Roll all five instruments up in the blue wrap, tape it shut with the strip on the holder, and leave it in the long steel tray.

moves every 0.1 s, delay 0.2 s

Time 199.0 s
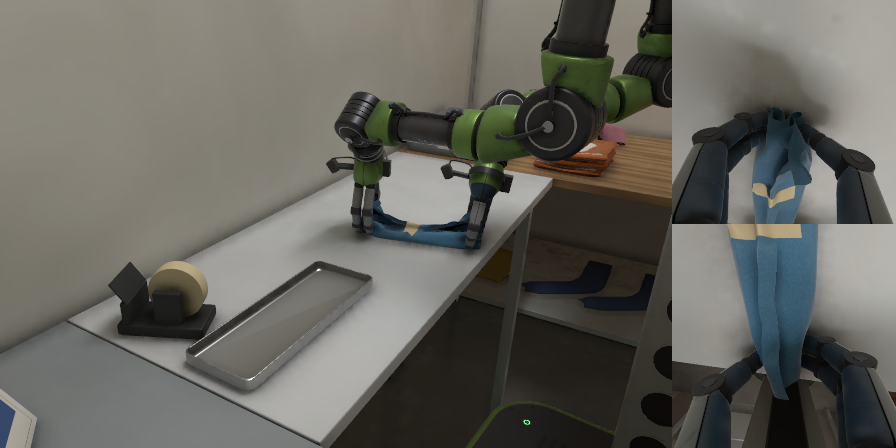C523 R565613496489599504532500595029t500477646i512524647m488521647e659544534 L515614512500600500532500595029t500522646i512478647m488475647e578545444

Rt500507499m500494499 Lt500493499i500505500m500507499
Ri500494500m500495500 Lt500494500i500505500
Rt500505500i500494500m500495500 Lt500494500i500505500m500506500
Rt500505500i500494500m500495500 Lt500494500i500505500m500506500
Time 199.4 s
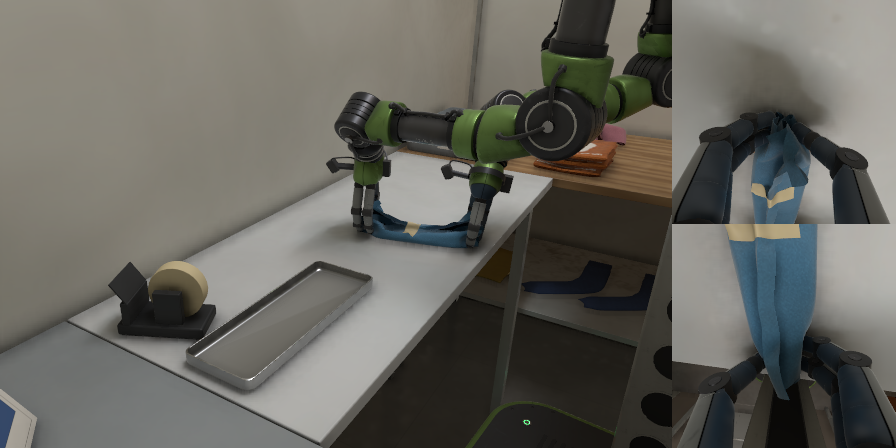C523 R565614496489599504532500595017t500483646i512520647m488514646e659544534 L515614512500600500532500595017t500516646i512483647m488480647e578545444

Rt500506500i500493499m500495500 Lt500493499i500506499m500507499
Rt500506500i500492499m500495500 Lt500493499i500506500m500508499
Rt500507499i500492499m500495500 Lt500493499i500506500m500508499
Rt500507499i500492499m500494500 Lt500493499i500505500m500507499
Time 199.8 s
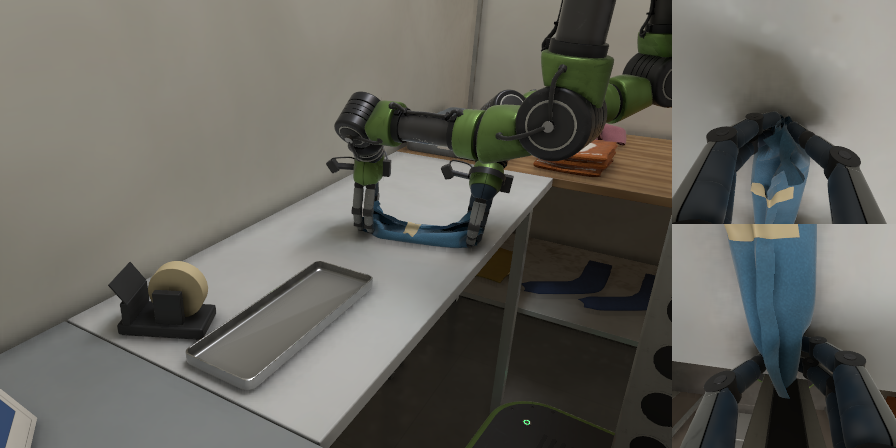C523 R565614496489599504532500595009t500487646i512517648m488509647e659544534 L515613512500600500532500595008t500511646i512488647m488483648e578545444

Rt500503499i500492499m500494500 Lt500494499i500506499m500508499
Rt500504498i500494498m500497499 Lt500495499i500507499m500508499
Rt500509496i500491496m500494497 Lt500498499i500507499m500508499
Rt500514494i500488495m500492495 Lt500495498i500504498m500505498
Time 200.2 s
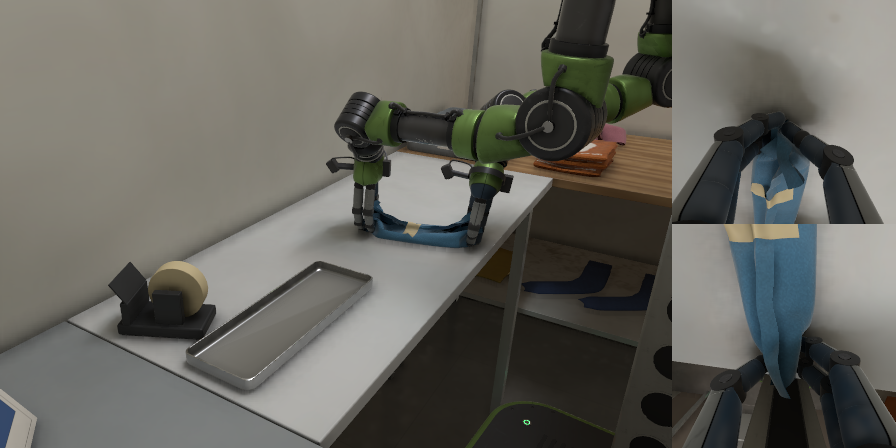C523 R565614496489599504532500595002t500490647i512513648m488504648e659544534 L515614512500600500532500595000t500506646i512493647m488487648e578545444

Rt500515494i500488495m500491495 Lt500490496i500507497m500509496
Lt500486493i500509495m500511494
Lt500485493i500511495m500512495
hold
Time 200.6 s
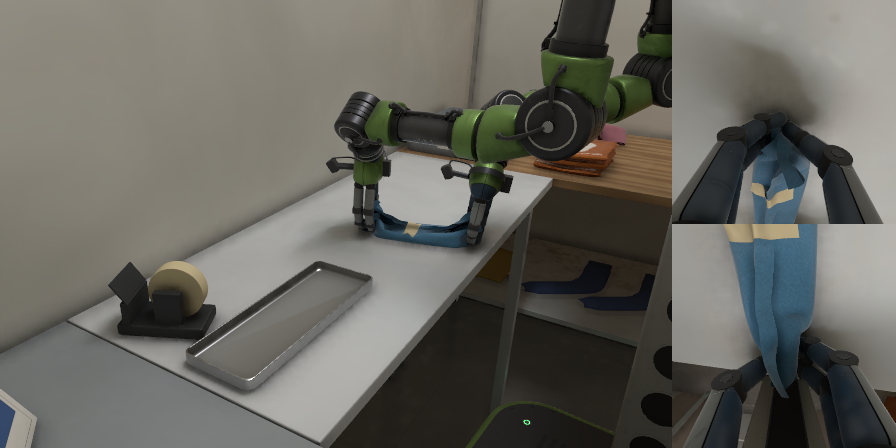C523 R565614496489599504532500595000t500493646i512511647m488504647e659544534 L515613512500600500532500595000t500505646i512494648m488490648e578545444

L501499500t500487494
hold
hold
hold
R501499500
hold
L501499499
hold
hold
R501499499 L501499500
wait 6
L501498500
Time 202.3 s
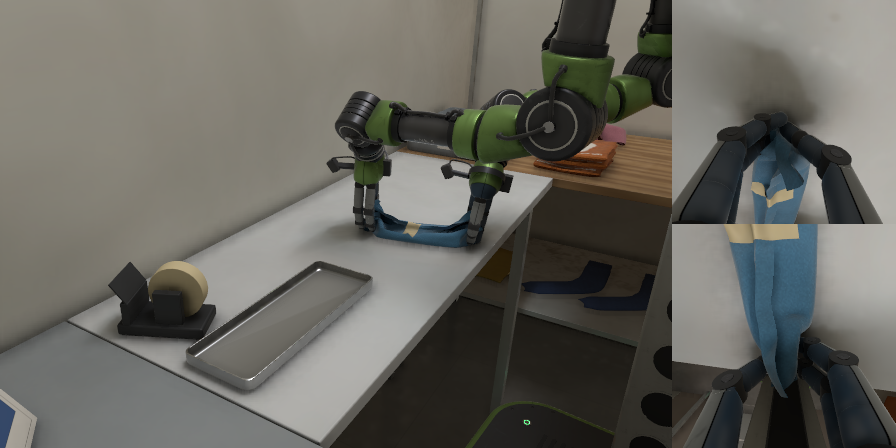C523 R565613496489599504532500595000t500493646i512511647m488504647e659544534 L516613512500600500532500595000t500504646i512495647m488490647e578545444

R501499500
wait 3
R502499499
hold
Rt500512494
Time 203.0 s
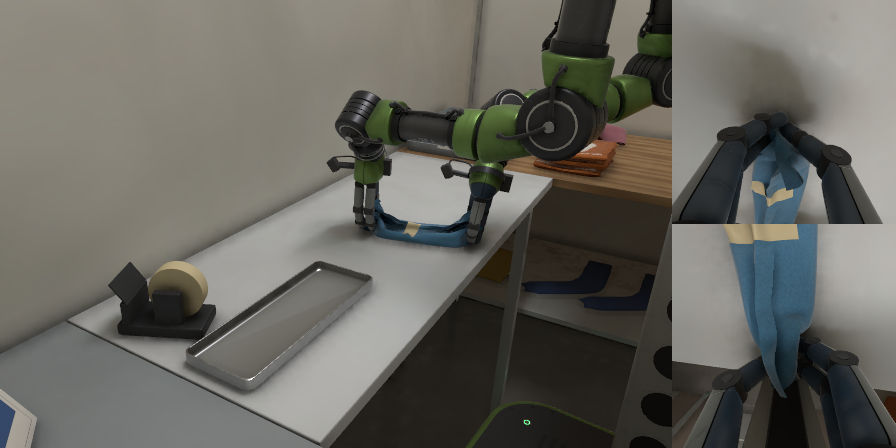C523 R565613496489599504532500595000t500493646i512511647m488504647e659544534 L516613512500600500532500595000t500504646i512495647m488490647e578545444

R501499500
R501498500 L500498500
R501492500 L500492500
R501485499 L500485500
R501479499 L501478499
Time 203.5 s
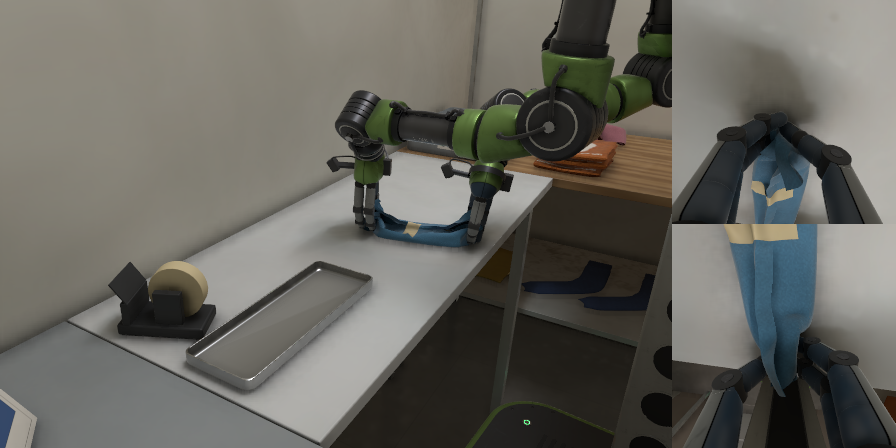C523 R565613496489599504532500595000t500493646i512511647m488504647e659544534 L516613512500600500532500595000t500504646i512495647m488490647e578545444

R501476499 L501475499
R501474500 L501474500
R500475500 L501476500500499500500
R500483500 L501483500
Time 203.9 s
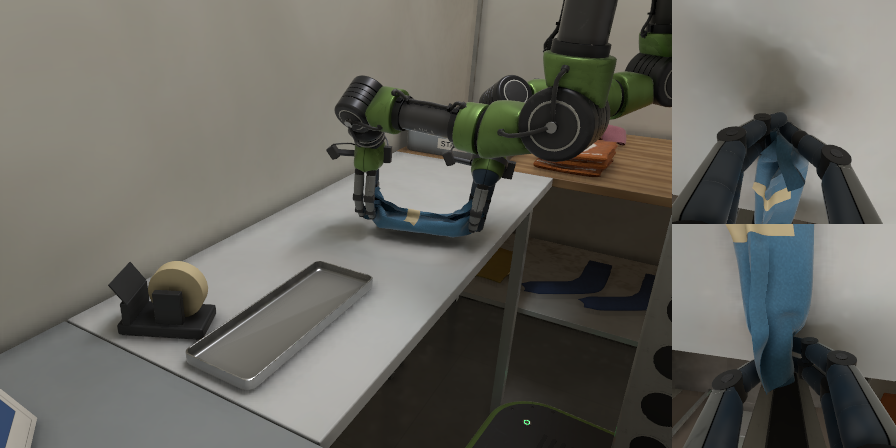C523 R565606496489599504532500595000t500493645i512508646m488504647e660544534 L516605512500600500532500595000t500504646i512495647m488490647e579545444

hold
hold
hold
hold
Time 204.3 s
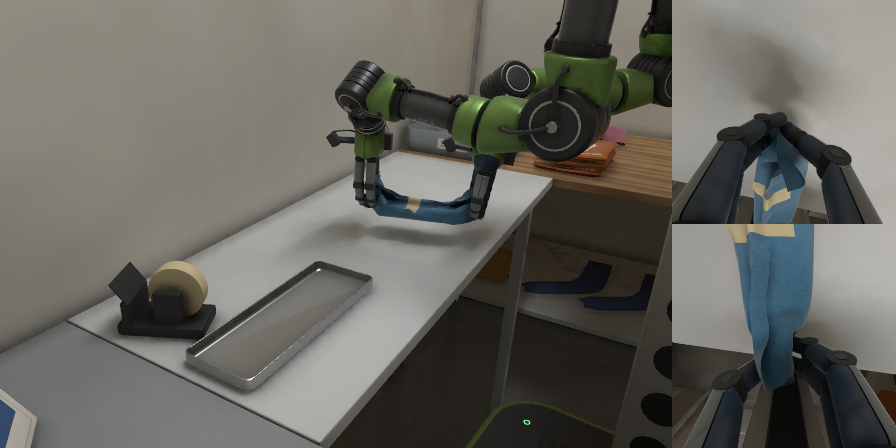C523 R565601496489599504532500595000t500493645i512508646m488504647e660544534 L516600512500600500531500595000t500504646i512495647m488490647e579545444

hold
L502499499
hold
hold
hold
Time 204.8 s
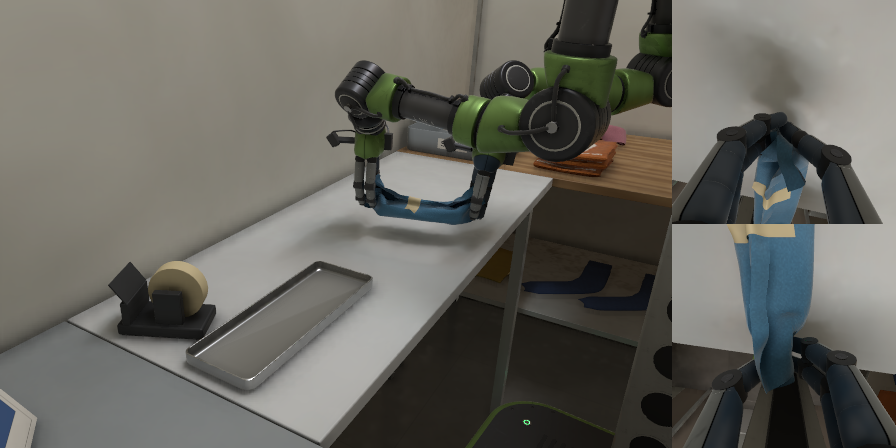C523 R565601496489599504532500595000t500493645i512508646m488504647e660544534 L516600512500600500531500595000t500504646i512495647m488490647e579545443

R501492499 L501493499
R499486498 L499487497
R493486491500498500500 L492486489500499500500
R486491484500496500500 L484490478500496500500
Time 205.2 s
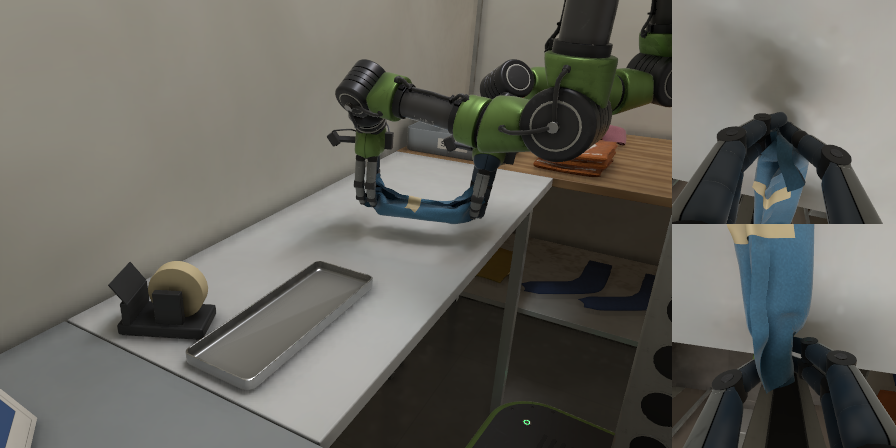C523 R565599496489599504532500595000t500493645i512508646m488504647e660544534 L516599512500600500531500595000t500504646i512495647m488490647e579545443

R480496482500489500500 L476496464500489500500
R478499485500482500500 L472499453500482500500
R478501490500477500500 L472501449500477500500
R480501495500475500500 L475501449500475500500
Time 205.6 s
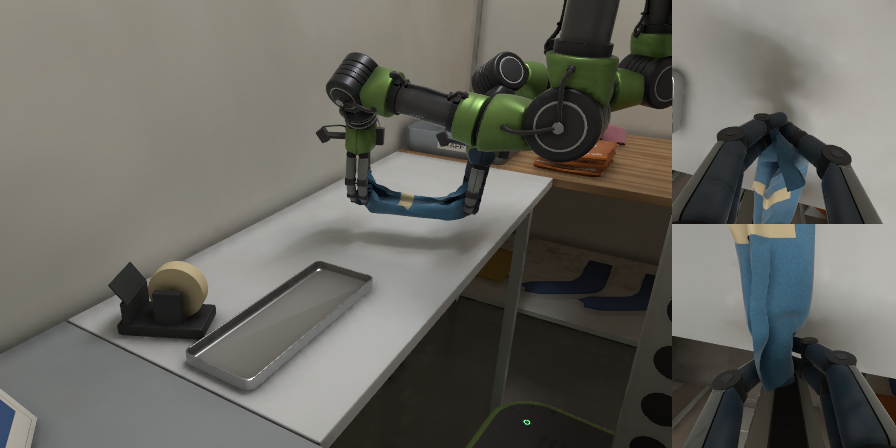C523 R560596491488599503524500597000t500493645i512508646m488504647e654545533 L510596504500600500524500597000t500504646i512495647m488491647e579545443

R481501498500474500500 L480501452499474501500
R480500500500474500500 L483500454499474501500
R479500501500474500500 L486500455499474501500
R478500501500474500500 L487500456499474500500
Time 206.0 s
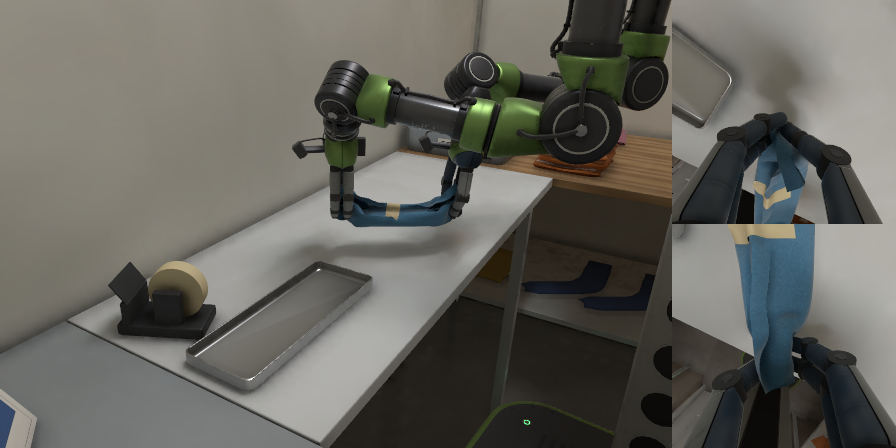C523 R551597489488599499489500599000t500493645i512508646m488504647e640545529 L500597484500600501490499599000t500503646i512495647m488491647e584545442

R476500501499474500500 L490501456499474500500
R474500500500475500500 L491500458499474500500
R472500500500475500500 L493501458499474501500i500509496
R471500498500475500500 L494501458499474501500
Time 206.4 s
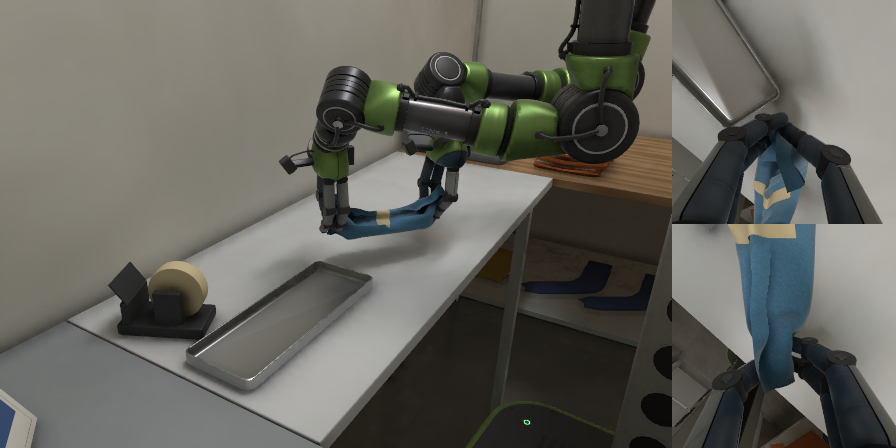C523 R544597490489599495462500593000t500494645i512508646m488504647e630544527 L496597471501600501463499593000t500503646i512496647m488491647e587545442

R469500497500474500500 L495500458499474501500
R466501494500474500500 L495500458499474500500
R464501491500475500500 L495500459500475500500
R463500488500477500500 L494501460500477500500
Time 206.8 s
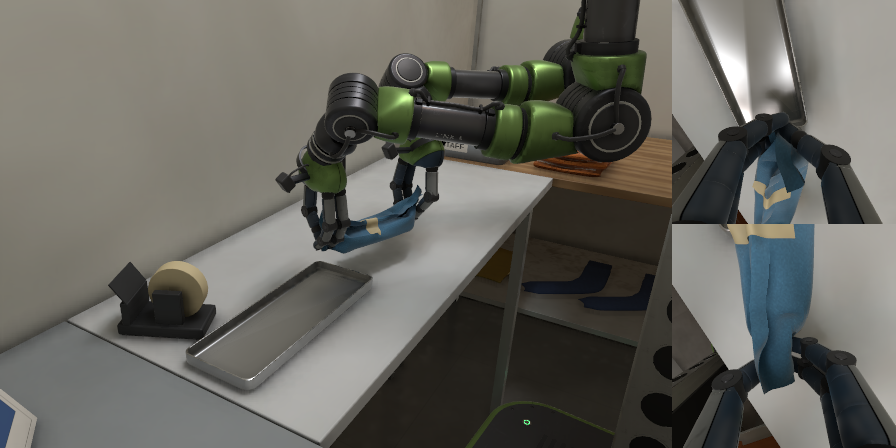C523 R533598489491599492436500577000t500494645i512508646m488504647e614539524 L493598456500600501436500577000t500503646i512497647m488491647e591545443

R468499487500481500500 L494501466499481500500
R475499488500486501500 L495500473499486500500
R486499492500492501500 L497499484499491501500
L500499492499496501500
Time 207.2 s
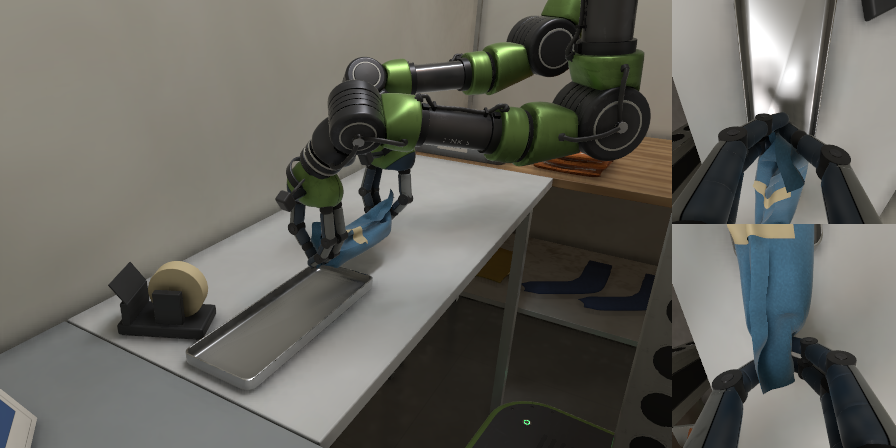C523 R520599485494599490418501557000t500494645i512508646m488504647e594528519 L491598442501600501418500557000t500503646i512497647m488491647e591545445

hold
R502499500
hold
hold
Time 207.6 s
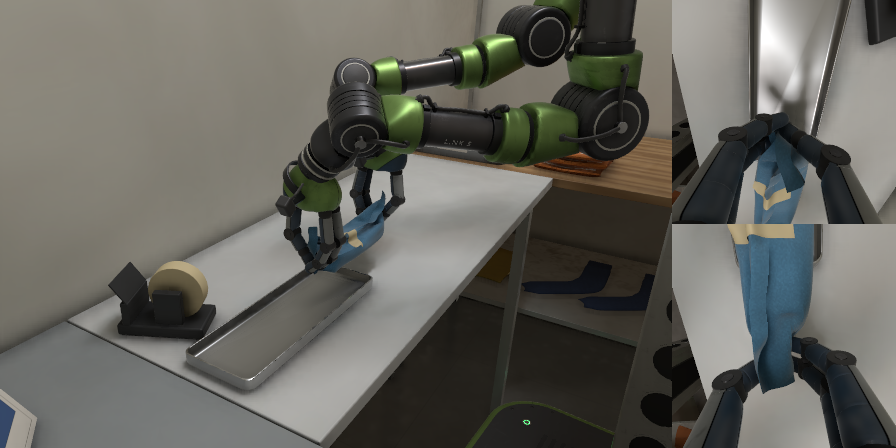C523 R517598483494599489415500553000t500494645i512508646m488504647e588523517 L490598439500600500415500553000t500503646i512497647m488491647e591545445

hold
hold
hold
B500501500
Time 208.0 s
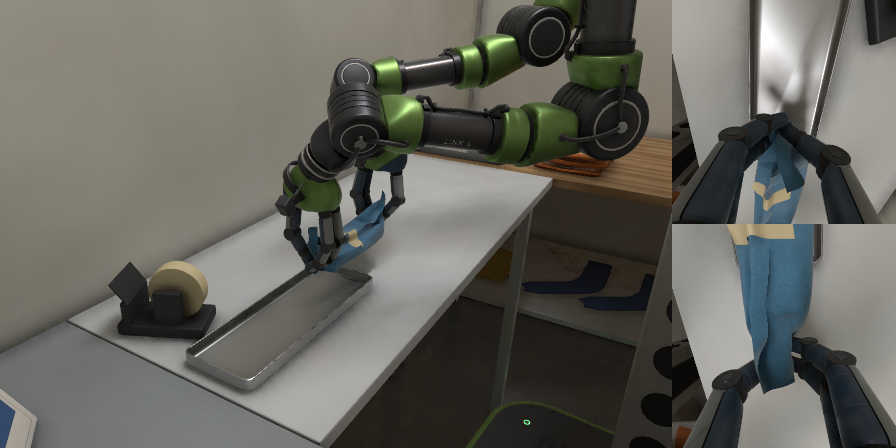C523 R517599483494599489415500553000t500494645i512508646m488504647e588523517 L490598439500600500415500553000t500503646i512497647m488491647e590545445

B500502500
B500502500
B500503500
B500503500
B500503500
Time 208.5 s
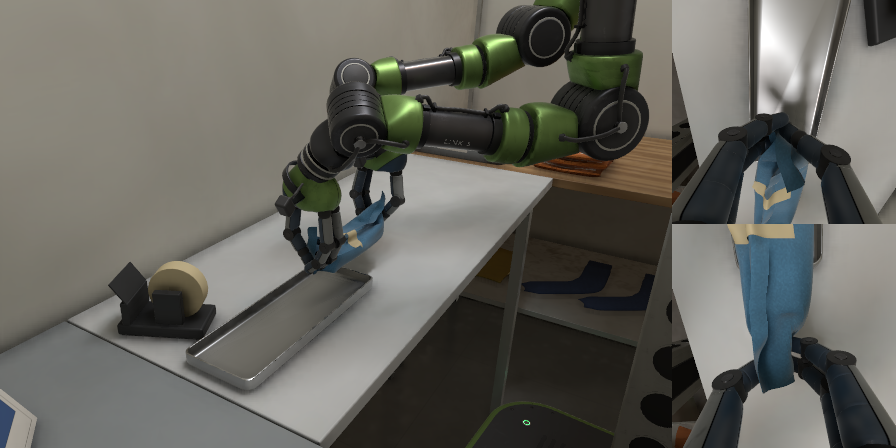C523 R517599483494599489415500553000t500494645i512508646m488504647e588523517 L490598439500600500415500553000t500503646i512497647m488491647e590545444

B499503500
B499504500
B500504500
L501499500 B500505500
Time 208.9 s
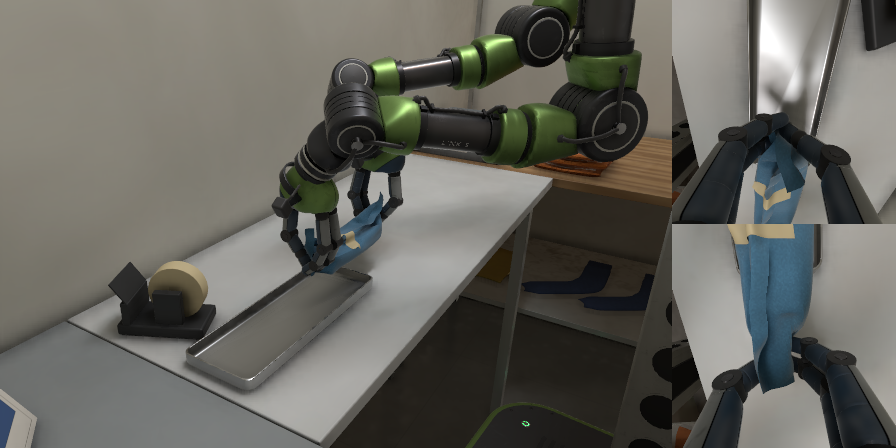C523 R516599481494599489415500553000t500494645i512508646m488504647e587523515 L489598437500600500415500553000t500503646i512497647m488491647e589545443

B500505500
B500505500
B500505500
B499505500
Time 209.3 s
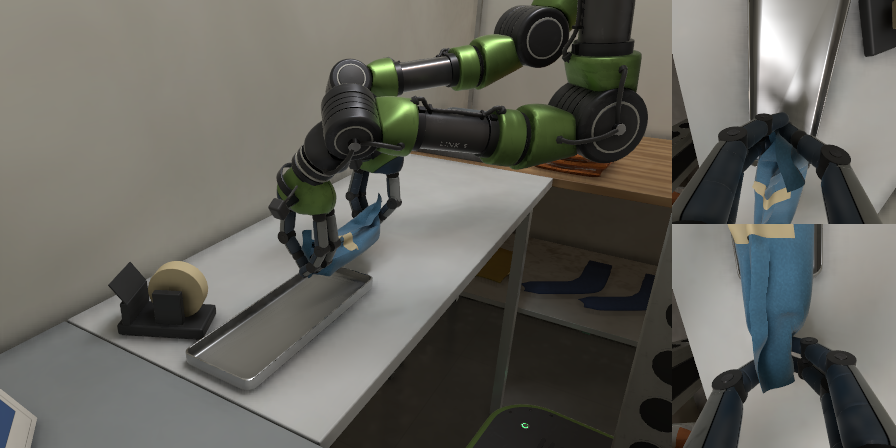C523 R515599480494599489415500553000t500494645i512508646m488504647e586523513 L488599436500600500415500553000t500503646i512497647m488491647e588545441

B499505500
B499506500
B500506500
B500506500
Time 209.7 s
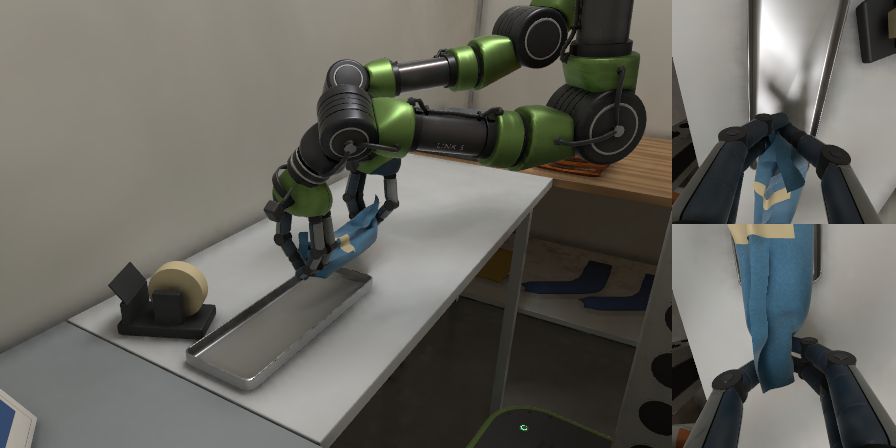C523 R514599478494599489415500553000t500494645i512508646m488504647e585523512 L487598434500600500415500553000t500503646i512497647m488491647e587545440

B500505500
B499505500
B499505500
B500505500
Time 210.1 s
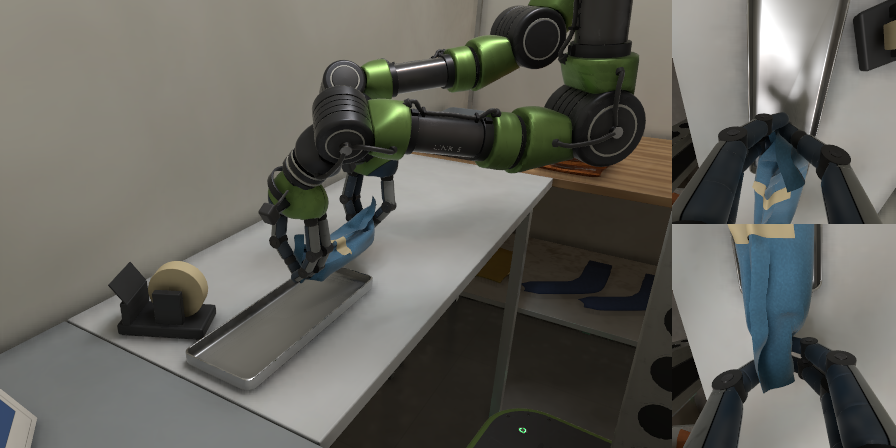C523 R512599476494599489415500553000t500494645i512508646m488504647e583523510 L485599432500600500415500553000t500503646i512497647m488491647e586545438

B500505500
B500505500
B499505500
B500504500
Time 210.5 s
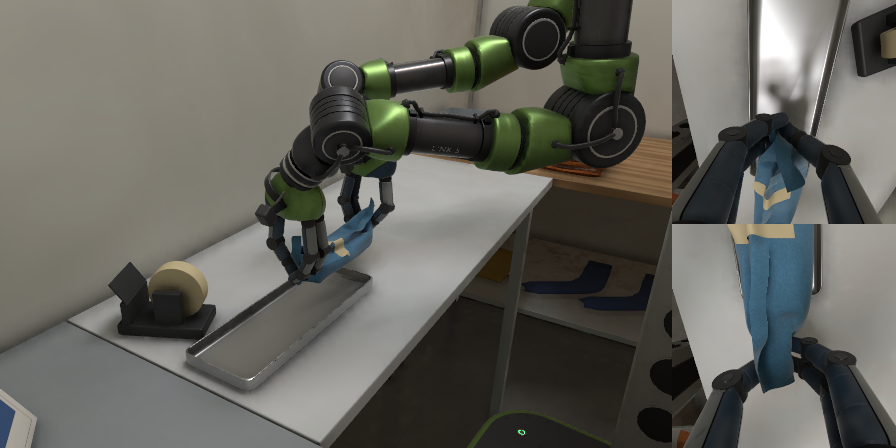C523 R511599474494599489415500553000t500494645i512508646m488504647e582523508 L484598430500600500415500553000t500503646i512497647m488491647e584545436

B500504500
B500504500
B499503500
B500502500
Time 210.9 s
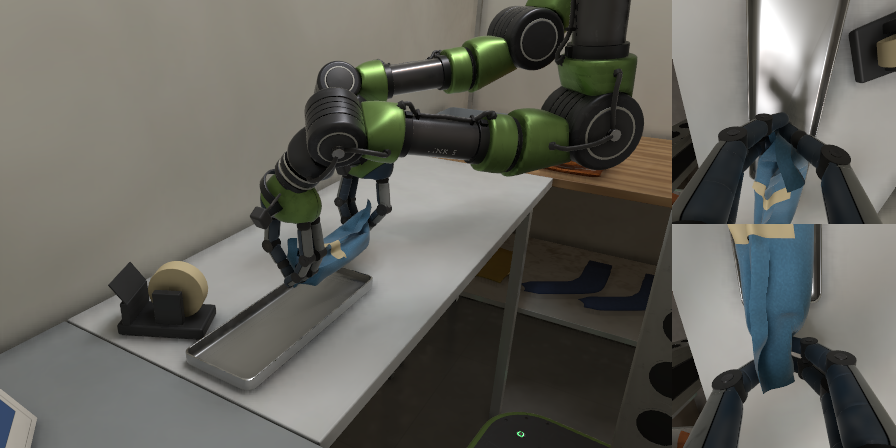C523 R510599473494599489415500553000t500494645i512508646m488504647e581523507 L483598429500600500415500553000t500503646i512497647m488491647e584545435

B500502500
B500502500
B500502500
hold
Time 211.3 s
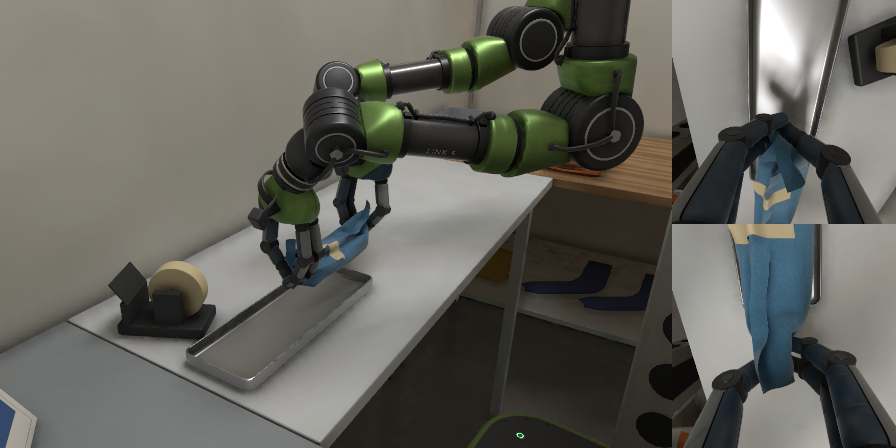C523 R510599472494599489415500553000t500494645i512508646m488504647e581523506 L483598428500600500415500553000t500503646i512497647m488491647e583545434

hold
hold
hold
B499501500
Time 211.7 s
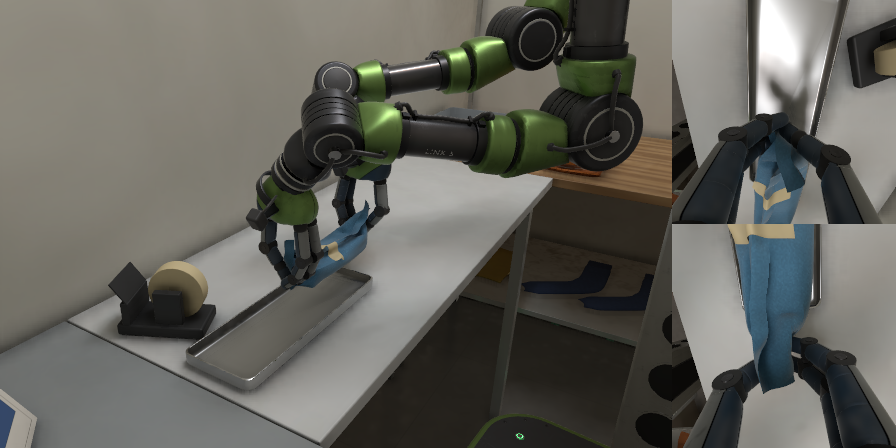C523 R509599471494599489415500553000t500494645i512508646m488504647e580523505 L482599427500600500415500553000t500503646i512497647m488491647e583545433

hold
B500502500
B500502500
B500503500
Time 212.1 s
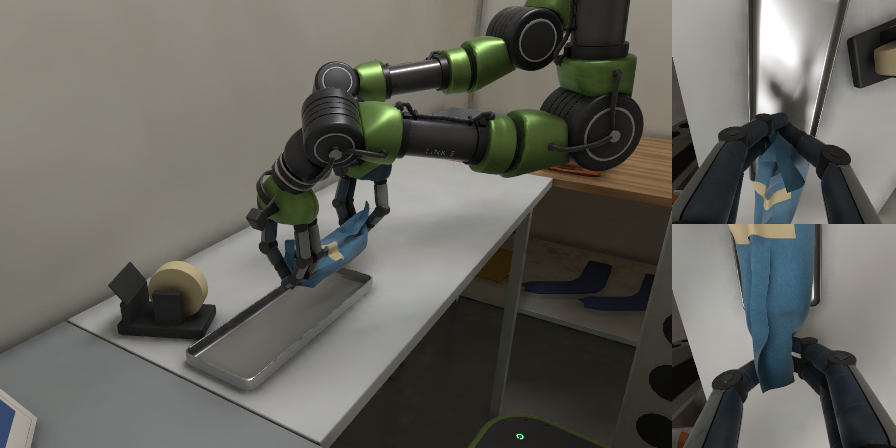C523 R509599471494599489415500553000t500494645i512508646m488504647e580523505 L482598427500600500415500553000t500503646i512497647m488491647e583545433

B500503500
B500504500
B500504500
B500504500
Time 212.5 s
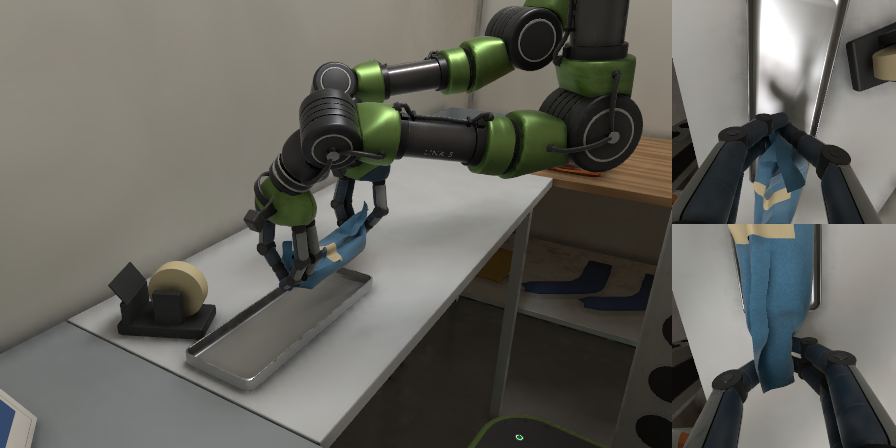C523 R509599470494599489415500553000t500494645i512508646m488504647e580523504 L481598426500600500415500553000t500503646i512497647m488491647e582545432

B499504500
B499504500
B500505500
B500505501
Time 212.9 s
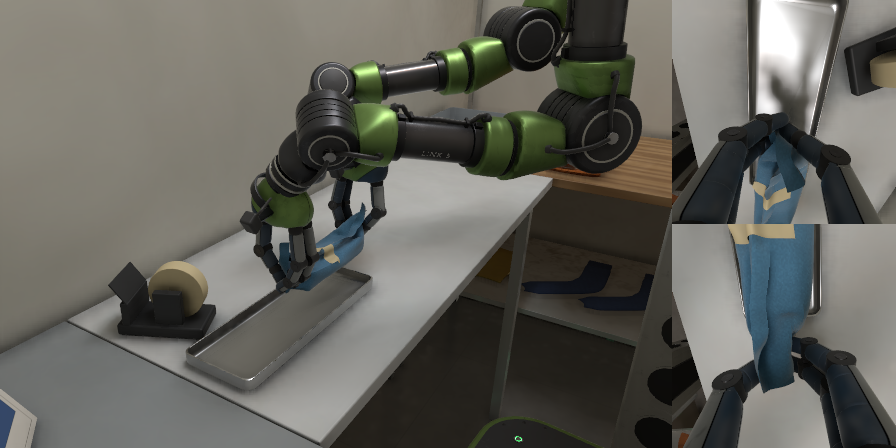C523 R508599469494599489415500553000t500494645i512508646m488504647e579523503 L481599425500600500415500553000t500503646i512497647m488491647e581545430

B500505500
B499505500
B499506500
B500506500
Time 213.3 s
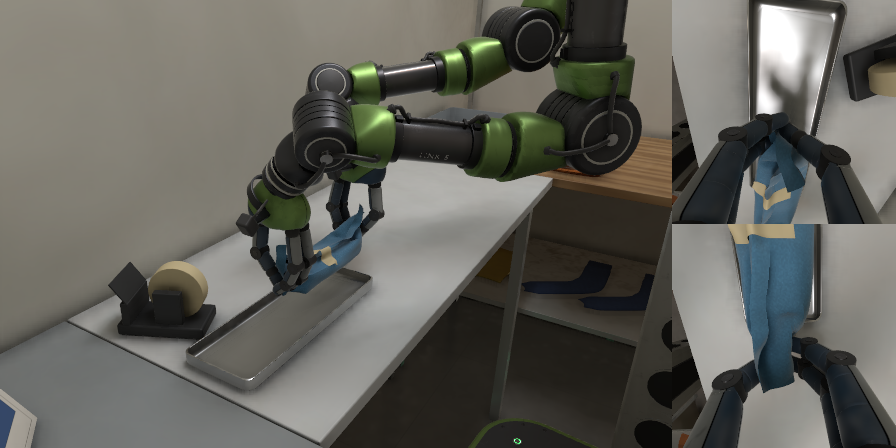C523 R507599467494599489415500553000t500494645i512508646m488504647e577523501 L479599423500600500415500553000t500503646i512497647m488491647e580545429

B500506500
B500505500
B499505500
B500505500
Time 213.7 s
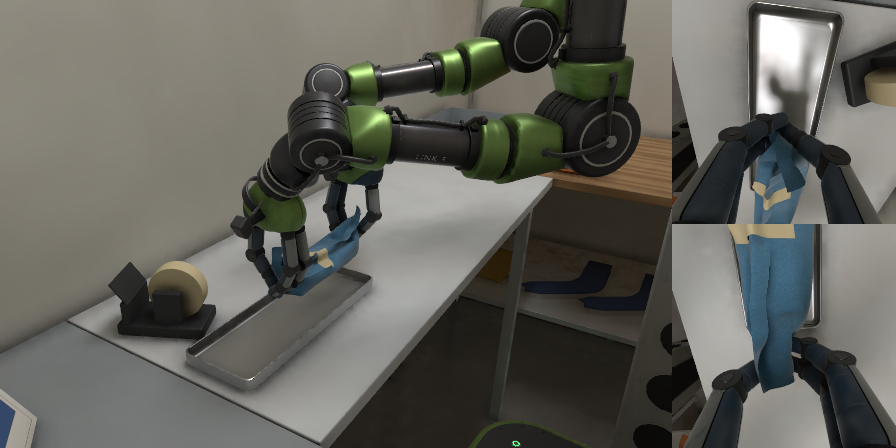C523 R505599465494599489415500553000t500494645i512508646m488504647e576523499 L478598421500600500415500553000t500503646i512497647m488491647e578545427

B500505500
B500505500
B499505500
B499505500
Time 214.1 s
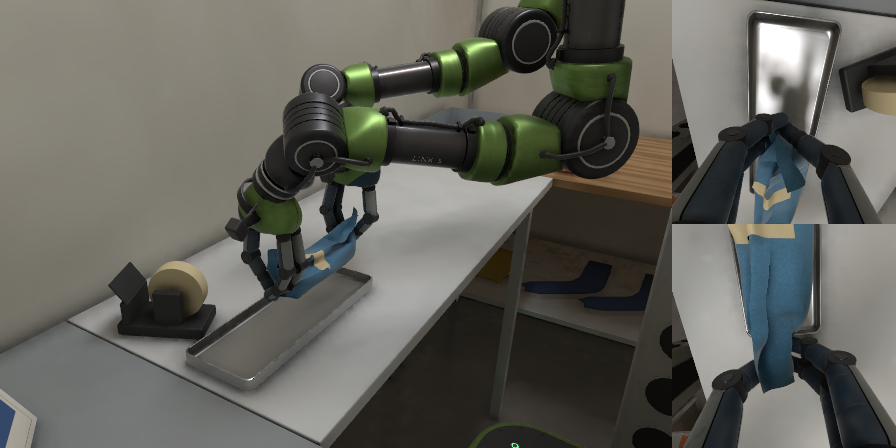C523 R504599463494599489415500553000t500494645i512508646m488504647e575523497 L477598419500600500415500553000t500503646i512497647m488491647e577545424

B500505500
B500504500
B500503500
B499503500
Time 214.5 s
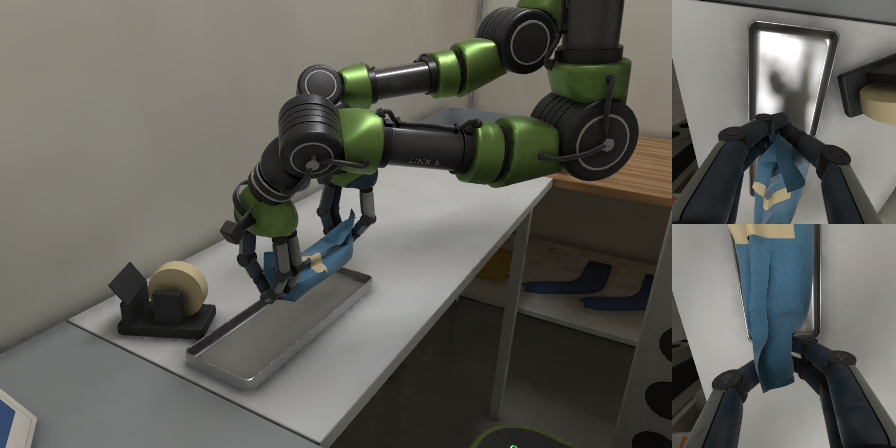C523 R503599461494599489415500553000t500494645i512508646m488504647e574523495 L476598417500600500415500553000t500503646i512497647m488491647e576545423

B500503500
B500503500
hold
B500502500
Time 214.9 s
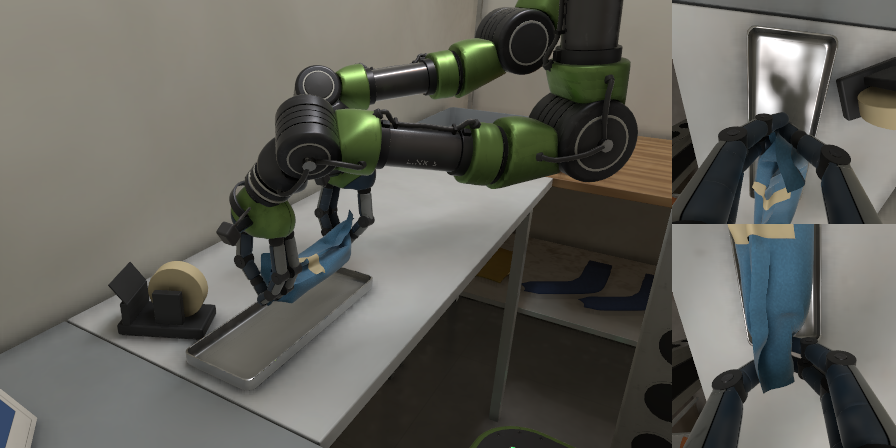C523 R502599460494599489415500553000t500494645i512508646m488504647e573523494 L475598416500600500415500553000t500503646i512497647m488491647e575545422

hold
hold
hold
hold
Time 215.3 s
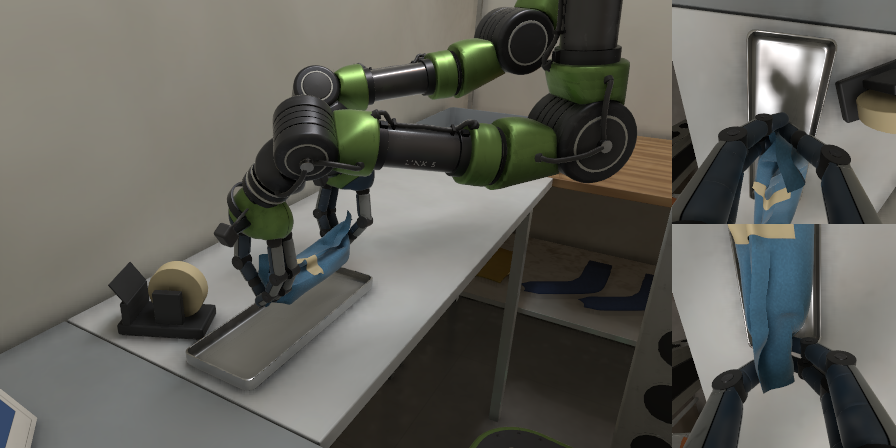C523 R502599459494599489415500553000t500494645i512508646m488504647e572523493 L474598416500600500415500553000t500503646i512497647m488491647e575545421

B499501500
hold
B500502500
B500503500
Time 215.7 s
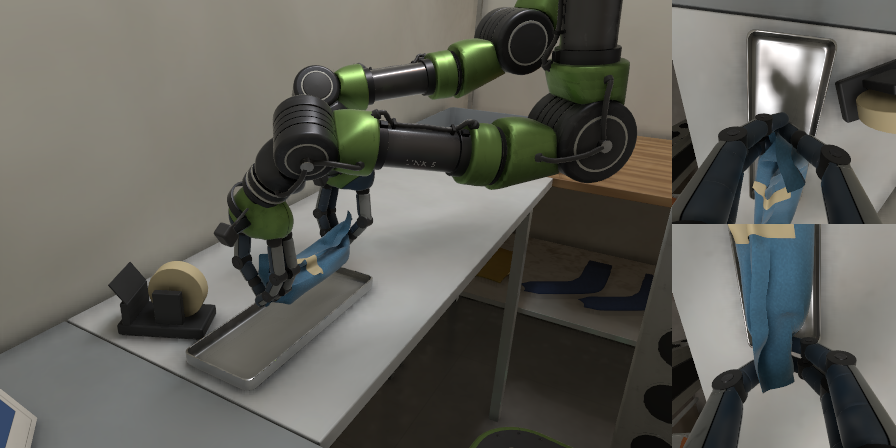C523 R502599459494599489415500553000t500494645i512508646m488504647e573523493 L475598416500600500415500553000t500503646i512497647m488491647e575545421

B500503500
B500503500
B500504500
B499505500
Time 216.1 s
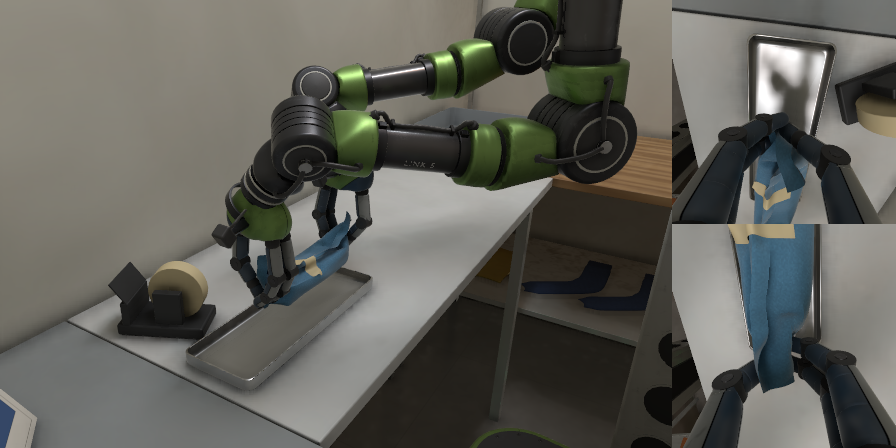C523 R501599458494599489415500553000t500494645i512508646m488504647e572523492 L474599414500600500415500553000t500503646i512497647m488491647e574545420

B499505500
B500505500
B500505500
B500505501
